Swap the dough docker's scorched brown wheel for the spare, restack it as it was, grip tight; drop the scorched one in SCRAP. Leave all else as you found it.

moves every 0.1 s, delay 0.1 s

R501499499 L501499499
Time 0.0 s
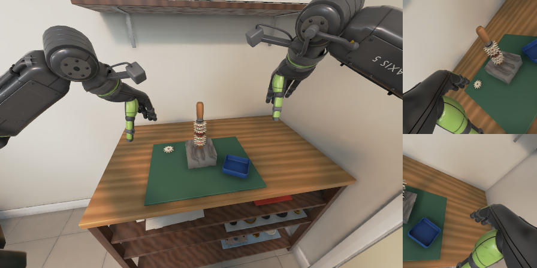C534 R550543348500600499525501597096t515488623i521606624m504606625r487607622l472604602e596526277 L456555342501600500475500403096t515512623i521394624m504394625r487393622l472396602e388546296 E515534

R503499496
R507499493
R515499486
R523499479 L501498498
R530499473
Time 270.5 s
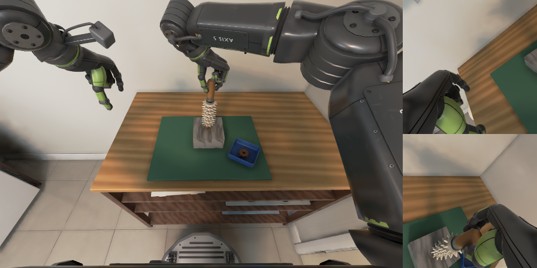C549 R507569363500600500584500555020t511530623i524565625m506566625r490540559l479541553e551519307 L439559337500600500501500400047t515496623i515411624m506456574r490459566l478461560e379539276 E500549

R502499499500517500500t510532486l500501498e483512503
R502499499500516500500t511532486r499501499
R501499498500510500500
Rt513533486r500501499
R502499498
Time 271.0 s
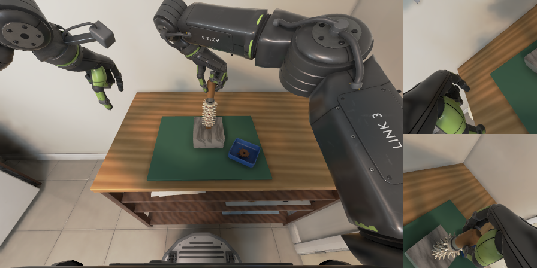C549 R507569363500600500594500533019t510531623i526564624m506566624r490542557l478542551e544523308 L439558337500600500501500400047t515496623i515411624m506456574r490459566l478461560e379538276 E500549

Rt514533485r500501499
R502499499t511526490i496488496m499487495
Rt504509498i498496499m500495499
Rt500499500i500501500m500501500r500499500
Rt500497500i501503500m500503500
Rt500496500i501505500m500505500
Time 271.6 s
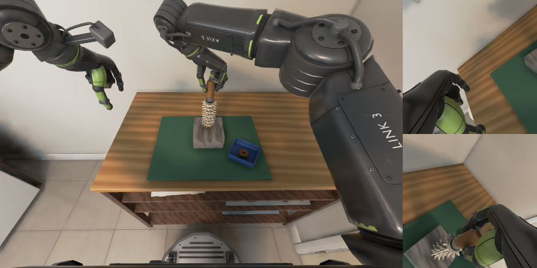C549 R507569363500600500594500533023t510528623i526565625m506567625r490542556l478542551e544523308 L439558337500600500501500400047t515496623i515411624m506456574r490459566l478461560e379538276 E500549

Rt503492500i499508500m500507500r500499502l500499504
Rt505492501i498505501m500503501r500499506l500499503
Rt504496501r500499505l501498505
R501499499500498501500l500500503
R501499499500486501500t501501500r500501504l500500503
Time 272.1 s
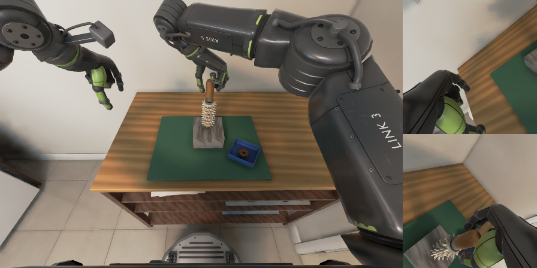C549 R507569363500600500594500533038t514519624i524572626m506572626r490540561l479540555e544523308 L439558337500600500501500400047t515496623i515411624m506456574r490459566l478461560e379538276 E500549

R502498499501473500500m500501500l500500502e524486497
R502498498501467500500r500500502
R502498498500469500500r500500502l500500501
R501499499500481500500r500499501l500500501
Rr500499501
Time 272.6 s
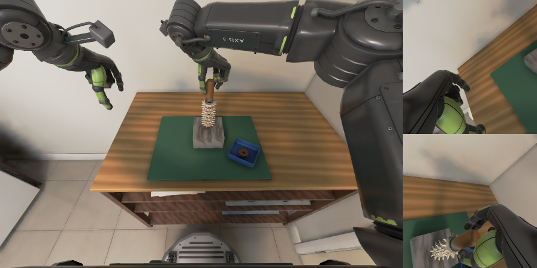C549 R507568363500600500568500573037t515520624i524572626m506573626r490541565l478540558e556518307 L439558337500600500501500400047t515496623i515411624m506456574r490459566l478461560e378538276 E500549

R500499499500499500500i500501500
Rl501499501
Rt500504501i500497500m500496500
Rt501509499i499494499m500495499r500500499l501500500
Rt500503500i500497500m500497500r500501500
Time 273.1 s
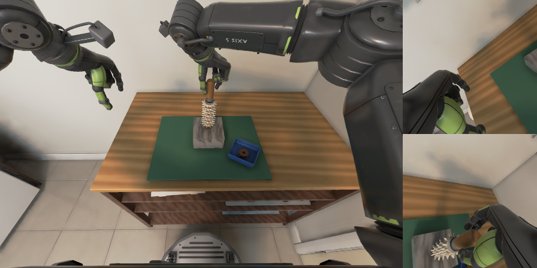C549 R507569363500600500567500575033t515522625i524571626m506571626r490540566l479539560e558518306 L439558337500600500501500400047t515496623i515411624m506456574r490459566l478461560e379539276 E500549

hold
Rt500504500i500496500m500495500r500500501
Rt500509500i500494500
Rt500504500i500494500m500494500
Rt500505499i499497499m500497499
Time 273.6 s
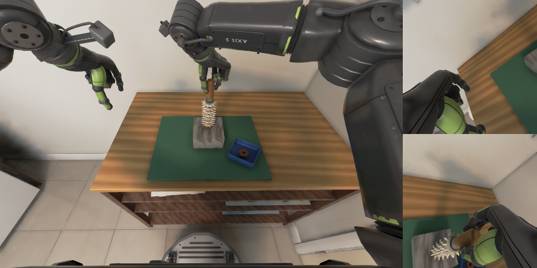C549 R507568363500600500567500575023t515527625i524566626m506566626r490540566l479540559e558518306 L439558337500600500501500400047t515496623i515411624m506456574r490459566l478461560e379538276 E500549

R501500499t502520493i498490496m500491495r500500497l500500498
Rt504534486i497485494m500485493
R501499499500501500500t504537483i497482493m499483492r500500497l500500497
R501499499500507500500i497481493m499482492r500500497
R501499498500514500500l500500498
R501499498500517500500r500500497l500501498
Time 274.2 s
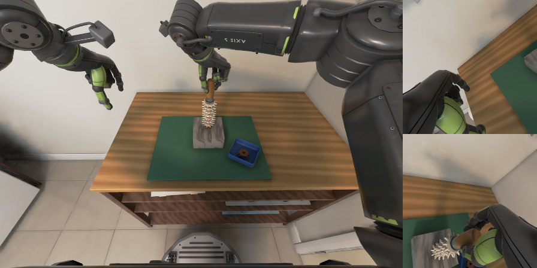C549 R507569363500600500570500572020t514530624i523565625m505565625r491540562l479540556e556518307 L439558337500600500501500400047t515496623i515411624m506456574r490459566l478461560e379539276 E500549

R501499499500517500500t507535484r500500497l500501498
R502499499500517500500
R502499498500517501500t511536484i498483494r499501497l500501498
R502499498500517501500e484511503
R502499498500516500500t515536483m499481491l500501498
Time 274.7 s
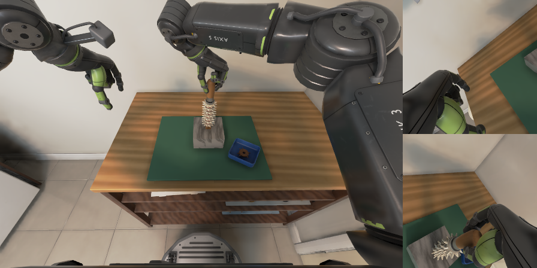C549 R507569363500600500589500547019t508530623i524563625m506565625r490540558l479541553e548520307 L439558337500600500501500400047t515496623i515411624m506456574r490459566l478461560e379538276 E500549

R502499498500510500500r500501499
hold
R502498498500501500500t517536483m499480491r500502499
hold
Rt514528489i497488496m498485494
Rt504510498i499496499m498495498r500499500
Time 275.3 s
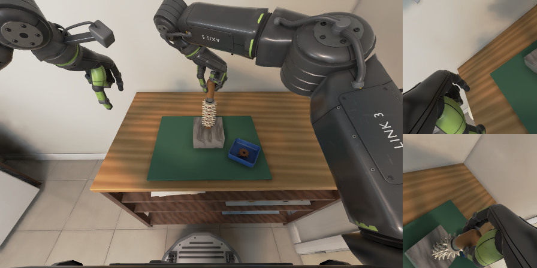C549 R507569363500600500594500533019t508530623i525562625m508565625r490543556l478542551e544522307 L439558337500600500501500400047t515496623i515411624m506456574r490459566l478461560e379538276 E500549

Rt499499500i500501500m499501500
Rt499497500i500503500m501503500
R501499498t500496500i500505500m501505500
Rt504491500i500510500m500509500r500498503l501498502
Rt506493500i499508500m500504500r500499506l500499503
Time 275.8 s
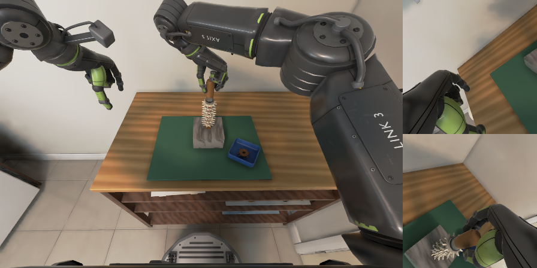C549 R507568363500600500594500533028t507525624i525567625m507570625r490541556l478542551e544522308 L439558337500600500501500400047t515496623i515411624m506456574r490459566l478461560e379538276 E500549

Rt506497500i498504500l500498506
R501499499500498500500m500499500r500500503
R501499499500486500500t502501501r500500502l500500503
R502499499500473500500r500500502l500500502e524487497
R502498499500468500500r500500502
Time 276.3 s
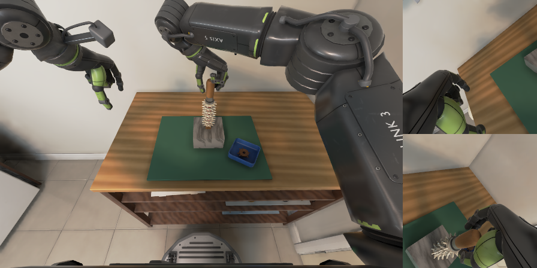C549 R507569363500600500589500546037t514520624i524573625m507573625r490540563l478540558e546521307 L439558337500600500501500400047t515496623i515411624m506456574r490459566l478461560e379538276 E500549

R502498498500469500500r500500502
R501499498500481501500r500500502l501500501
R501499499500493501500
hold
R500499499
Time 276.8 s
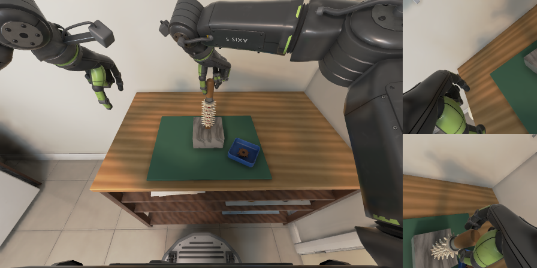C549 R507568363500600500566501575037t515521625i524573625m507573625r490540566l479539559e558517306 L438558337500600500501500400047t515496623i515411624m506456574r490459566l478461560e378538276 E500549

hold
hold
R503499499t501505499m499498499
Rt501514497i500495499m499494498r500500498l500500498
Rt500511500i500491500m500490500r500500501l500499500
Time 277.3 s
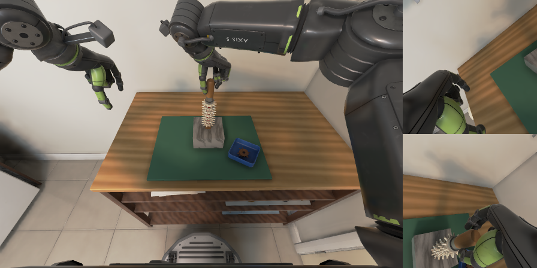C549 R507568363500600500567501575033t515524624i524573625m506571625r490540566l479539559e558517306 L439558337500600500501500400047t515496623i515411624m506456574r490459566l478461560e379538276 E500549

R501500499t500497501i500490501m500490501r500500501l500500501
Rt500499500i500498501m500500501l500500501
Rt502517495i499498499m500498498r500500498l500500499
Rt504533488i499494497m500494496r500500497l501500497
R501499499500502500500t505536484i498486494m499487493r500500497
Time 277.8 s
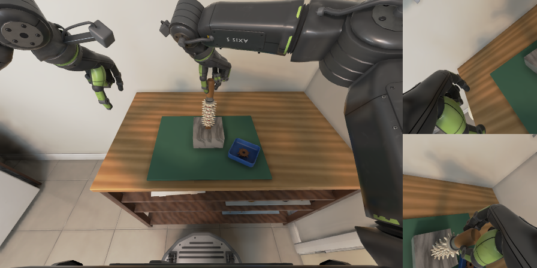C549 R507569363500600500567501575022t515529624i524567625m506566625r490540565l479539559e558517306 L439558337500600500501500400047t515496623i515411624m506456574r490459566l478461560e379538276 E500549

R501499499501507500500t504532485m499485493r500500497l501501497
R502498500501513500500t505533485i497481494m499483493r500500497
R502498500500517500500r500500497l500500498
R502498500500518500500r500500497l500500498
R502498499500517500500t509534485i498483494l500500498
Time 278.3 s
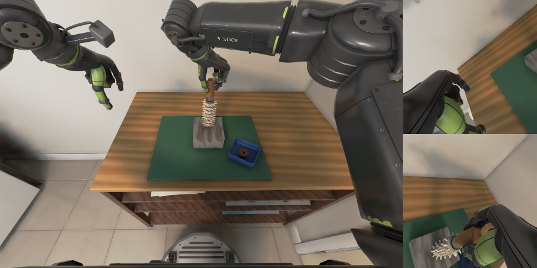C549 R507569363500600500580500560019t511531623i524566625m505565624r490540560l479540555e553518307 L439558338500600500501500400047t515496623i515411624m506456574r490459566l478461560e379538276 E500549

R502498498500517500500t511534485r500501497l500501498
R502498498500517500500e483511503
R502498499500516500500
R502499499500511500500t514533485m501483493r499501499l500501499
hold
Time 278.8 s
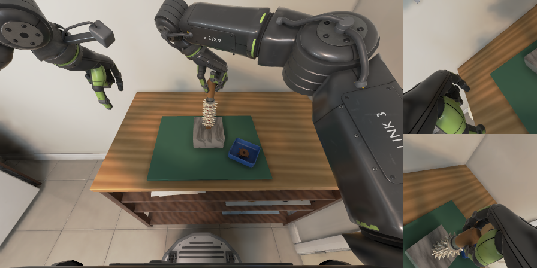C549 R507569363500600500594500534017t508533623i526565624m505565624r490541557l479541552e545522308 L439558337500600500501500400047t515496623i515411624m506456574r490459566l478461560e379538276 E500549

Rt517533484i495484494m500483492r500501499l500501499
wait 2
Rt513526490i497487496m499488495r500501499
Rt505509498i499495499m500496499r499500500
Rt500499500i500501500m500501500r500499500
Rt500497500i501503500m501503500
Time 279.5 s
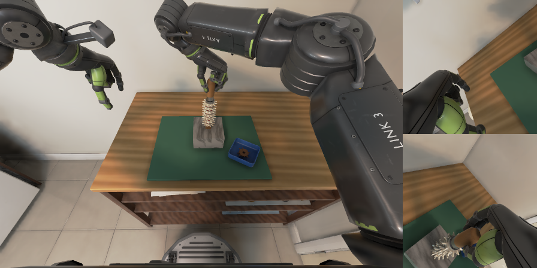C549 R507569363500600500594500533019t509531623i525567625m506564624r490542556l478542551e544522308 L439558338500600500501500400047t515496623i515411624m506456574r490459566l478461560e379538276 E500549

R501499499t501496500i501505500m500505500
Rt504490500i500508500m500509500r500499502l500498504
Rt506490501i499503501m500506501r500499506l500499503
Rt504495501r500499505l501498506
R501499498500496500500
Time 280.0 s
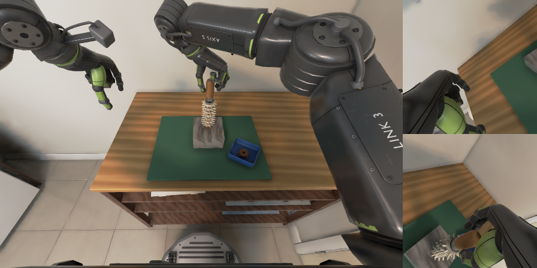C549 R507569363500600500595500532039t513520624i525574625m506573625r490540560l478541554e544522308 L439558337500600500501500400047t515496623i515411624m506456574r490459566l478461560e379538276 E500549

R501498499500477500500t501501500m500499500r500500502l500499504e519488498
R501499500500458500500t501501500r500500502l500500502
R503499498500449500500i499500500r500500502
R502499498500450501500r500500502
R501498499501469501500r500500502
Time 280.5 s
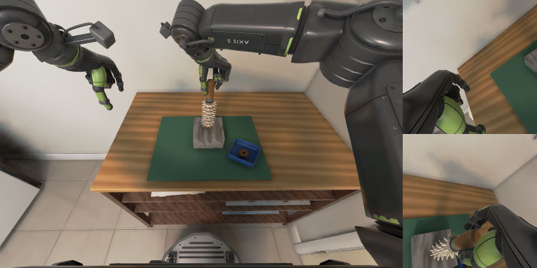C549 R507569363500600500558500582037t515521624i524573626m506573625r490540564l479539559e559518306 L439559337500600500501500400047t515496623i515411624m506456574r490459566l478461560e379539276 E500549

hold
R499499499500499500500
hold
hold
Rt500504500i500497500m500497500
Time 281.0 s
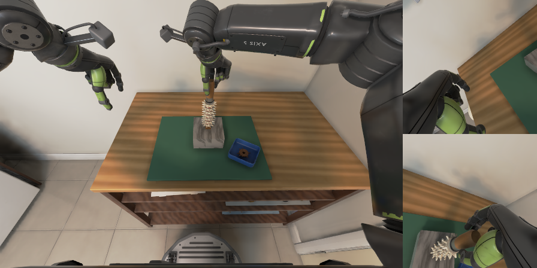C549 R507569363500600500542500591037t515521624i523573626m506573625r490540565l479539559e566518306 L438559337500600500501500400047t515496623i515411624m506456574r490459566l478461560e379539276 E500549

R502499498t501511498i500493498m500495498
Rt500503500i500497500m500497500
Rt501513497i499492498m500493498r500501499l500500499
R500499499t503526491i498486496m499487496r500500497l500500497
Rt505540480i498478492m499481491
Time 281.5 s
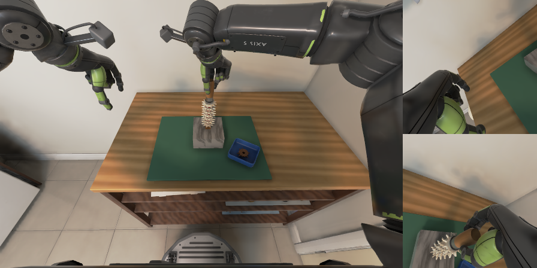C549 R507569363500600500542500591023t515529623i523567625m506566624r490540565l479539558e566518306 L438559337500600500501500400047t515496623i515411624m506456574r490459566l478461560e378539276 E500549

R501499499500501500500m499483492r500500497l501501497
R501499499500505500500t504533485i497479493m500485494r500500497
R501498499500509500500t504527490i497483495m500488496l501501498
R501499499500511500500t504527489r500500497l500500498
R501499499500511500500l500500498
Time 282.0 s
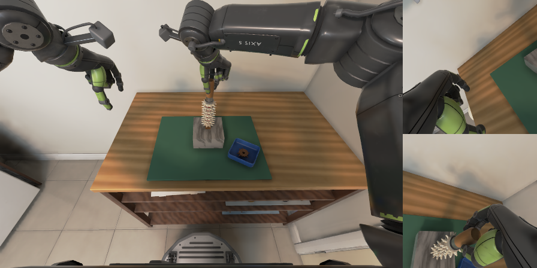C549 R507569363500600500550500586020t513530623i524566625m506565624r491540560l479540554e564518306 L438559337500600500501500400047t515496623i515411624m506456574r490459566l478461560e378539276 E500549

R502499499500511500500t507532486i497481493m499485493r499501497l500500498
R502499499500512501500t508536483i496479492m499483492l500501498
R501499499500512501500t510539480i495477491m499481491
R501499499500512500500r500501499
R501499499500512500500t513539480l500501499
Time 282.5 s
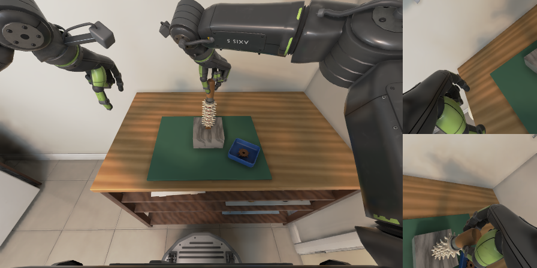C549 R506569363499600500567500574019t509531623i524565625m505565624r490541557l478541551e558518306 L439559337500600500501500400047t515496623i515411624m506456574r490459566l478461560e379539276 E500549

R502499499499511500500r500502499
R502499498499509500500
R503499498500506500500t517540479
R502499498500505500500
R502498499500505500500
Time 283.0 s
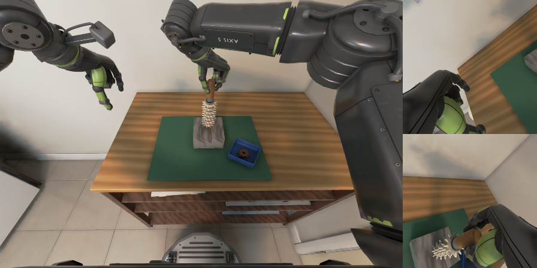C549 R507569363500600500578500563018t507531622i523564625m504564624r490543556l478542551e554518307 L439559337500600500501500400047t515496623i515411624m506456574r490459566l478461560e379538276 E500549

R502498499500505500500t519540479m501481491
R502499499500504500500
R502499499500503500500
hold
R502499499t519541478
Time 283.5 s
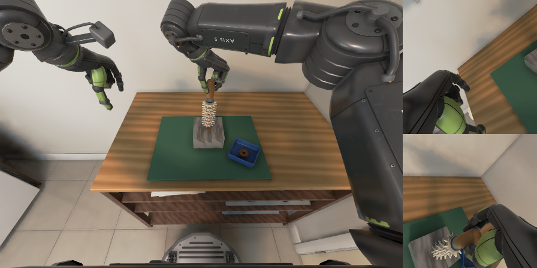C549 R507569363500600500581500558019t508530623i523564625m506564624r490543556l478542551e552519307 L439558337500600500501500400047t515496623i515411624m506456574r490459566l478461560e379538276 E500549

hold
Rt516532486i497483494m500485493
Rt506512497i499494498m500495498
Rt500499500i500501500m500501500
Rt500497500i500503500m499503500
R501499499t500496499i500505500m500505500
Rt503487500i500514500m500513501r500500503l500498503
Rt506487501i500510500m500509501r500499504
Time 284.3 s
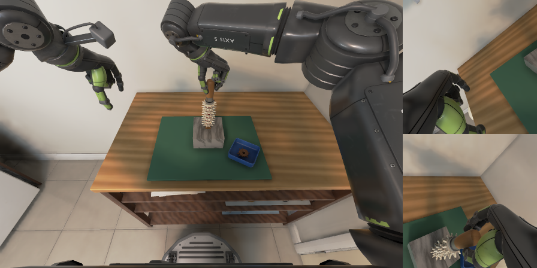C549 R507569363500600500582500558026t508526623i524568625m506567624r490543556l478542551e552519307 L439559337500600500501500400047t515496623i515411624m506456574r490459566l478461560e379539276 E500549

Rt505492501i500505500r500498507l501498506
Rt503499501m500501500r500499504l500500504
Rr500501503l500500502
R501498499r500500502l500500502
R501492499t501501500
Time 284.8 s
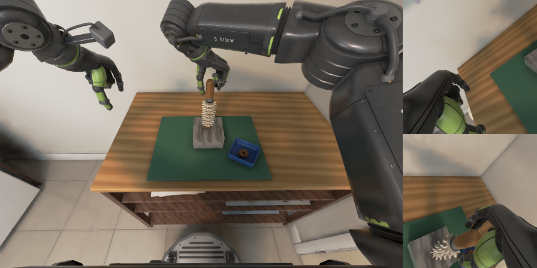C549 R507569363500600500582500558046t514515624i524577625m506577625r490541563l478540557e552519307 L439559337500600500501500400047t515496623i515411624m506456574r490459566l478461560e379539276 E500549

R501485499
R501475498r500499501l501500501
R502468498t500494500i500506500m500507500r500499501e493482490
R506466496500499500500t500483500i500517500m500518500r500500501e498479488
R511470493500497500500r500500501l500499501
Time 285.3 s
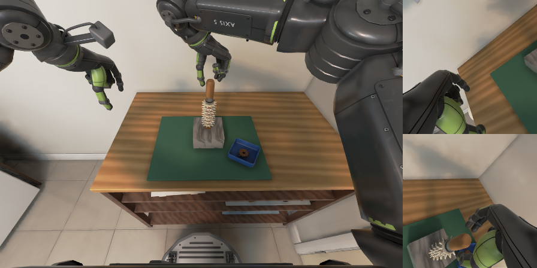C549 R507559363500600500582500558048t515515624i524578625m506579625r490540565l479540559e550514304 L439558337500600500501500400047t515496623i515411624m506456574r490459566l478461560e379538276 E500549

R519480489500492500500
R526489486500488500500i500503500
R534494482500484500500e549488487
R538497478500482500500e554487480
R539498476500482500500e556494478
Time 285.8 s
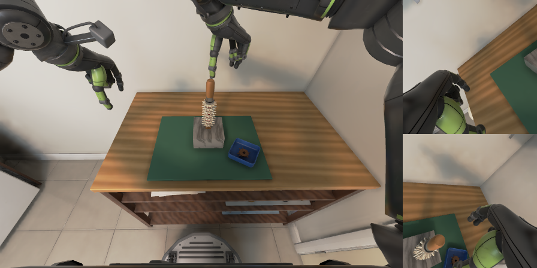C549 R518550357500600500570500571080t515499624i524594625m506595625r490540566l479539560e566506298 L439558337500600500501500400047t515496623i515411624m506456574r490459566l478461560e379538276 E500549

R539498476500482500500e555502478
R539498477500482500500
R540499478499482500500
R540498478499482500500
R539498477500482500500
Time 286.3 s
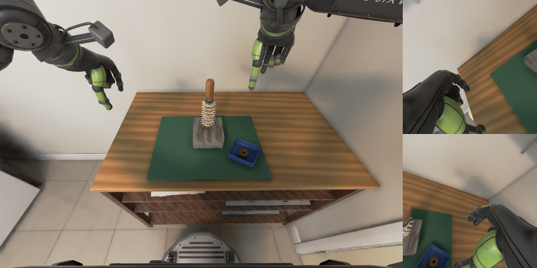C549 R539549345500600500542500591080t515499624i524594625m506595625r490540566l479539560e597507286 L438558338500600500501500400047t515496623i515411624m506456574r490459566l478461560e378539276 E500549

R539498477500482500500
R539498477500482500500
R537498479500483500500
R532498481500485500500
R523499486499490500500
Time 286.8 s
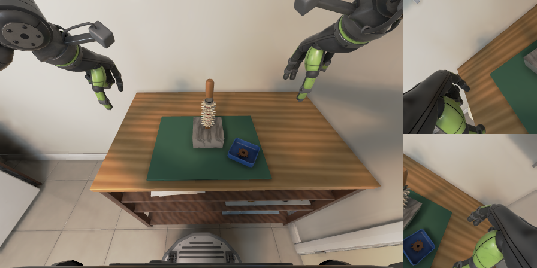C549 R559549333499600501509499600080t515499624i524594625m506595625r490540566l479539560e620521268 L438558338500600500501500400047t515496623i515411624m506456574r490459566l478461560e378539276 E500549

R513499491499493500500
R505499496
R501499498
hold
hold
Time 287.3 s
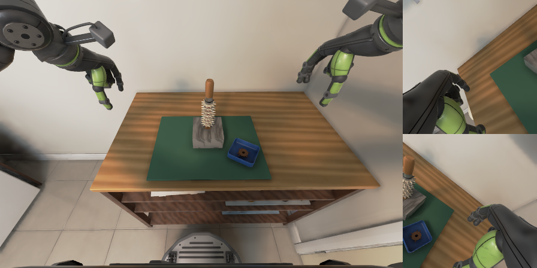C549 R566549329499600500498500600080t515499624i524594625m506595625r490540566l479539560e625527261 L438558338500600500501500400047t515496623i515411624m506456574r490459566l478461560e378539276 E500549

hold
R500499499
R499499499
R498499500
hold
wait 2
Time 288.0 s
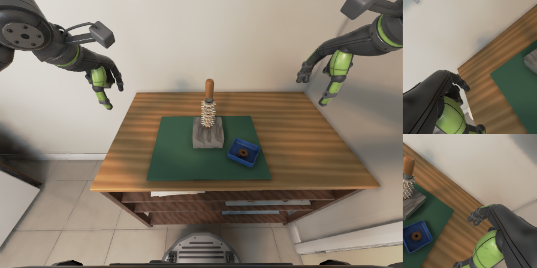C549 R566548329499600500498500600080t515499624i524594625m506595625r490540566l479539560e625527261 L438558338500600500501500400047t515496623i515411624m506456574r490459566l478461560e378539276 E500549

hold
hold
hold
hold
hold
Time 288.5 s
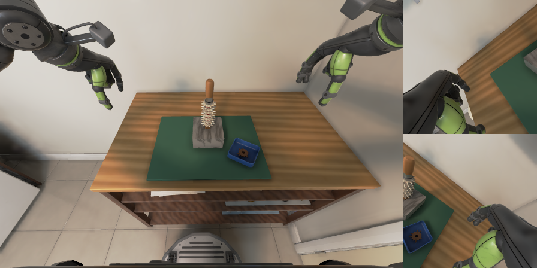C549 R566548329499600500498500600080t515499624i524594625m506595625r490540566l479539560e625527261 L438558338500600500501500400047t515496623i515411624m506456574r490459566l478461560e378539276 E500549

hold
hold
hold
hold
hold
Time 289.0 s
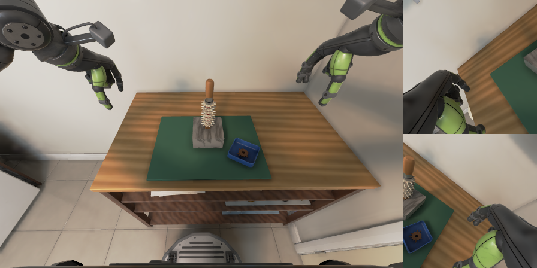C549 R566548329499600500498500600080t515499624i524594625m506595625r490540566l479539560e625527261 L438558338500600500501500400047t515496623i515411624m506456574r490459566l478461560e378539276 E500549

done
